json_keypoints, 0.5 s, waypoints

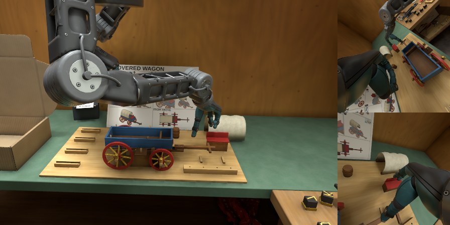R 325 19 935, -6 3 -100, 51 86 0, 96, tips 15 -11 123, 23 103 125, 7 105 126, -10 40 66. L -13 -28 1074, -4 17 -98, -98 -22 1, 0, tips 17 -39 106, 20 -51 107, 7 -44 68, -10 -41 60. Base. Camera 372 -778 1308, -20 91 -37, 97 23 3
{"right": {"points": [333.1, 14.9, 1055.1, 295.7, -30.9, 935.6, 355.3, 68.7, 935.2], "thumb": [15.0, -11.2, 123.3], "index": [23.3, 103.5, 125.1], "middle": [6.7, 105.0, 125.7], "ring": [-10.1, 40.2, 66.0]}, "left": {"points": [-7.7, -48.8, 1191.9, -22.8, -30.5, 1073.8, -3.3, -26.2, 1073.7], "thumb": [17.0, -39.5, 105.7], "index": [19.7, -51.3, 107.5], "middle": [6.6, -44.1, 67.7], "ring": [-10.3, -41.5, 60.4]}, "base": [0.0, 0.0, 0.000]}

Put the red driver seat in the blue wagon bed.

{"right": {"points": [379.8, 53.8, 1056.0, 325.4, 31.1, 936.4, 431.1, 78.7, 935.5], "thumb": [14.7, -11.9, 122.9], "index": [23.4, 105.5, 124.8], "middle": [6.7, 104.9, 125.5], "ring": [-10.2, 40.7, 65.5]}, "left": {"points": [-7.8, -48.5, 1191.5, -23.2, -30.5, 1073.4, -3.2, -26.0, 1073.3], "thumb": [17.9, -41.7, 104.9], "index": [19.9, -50.2, 107.1], "middle": [6.6, -44.1, 67.8], "ring": [-10.3, -41.4, 59.8]}, "base": [-0.1, 0.0, 0.000]}
